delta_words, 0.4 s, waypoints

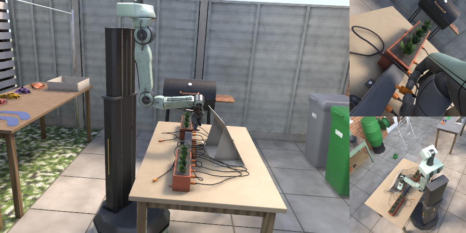R 177 696 1931, 6 99 -11, 2 11 99, 1, tips 21 42 128, 26 69 131, 8 54 76, -13 52 68. Base. Camera 803, 1 30 96, 100 -5 0

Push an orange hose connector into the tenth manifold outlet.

R right 31 down 62 away 40 tipnear 6 cw 7 tipleft 2 close 1t503508497i500492495m500500500r500500500 B500500500
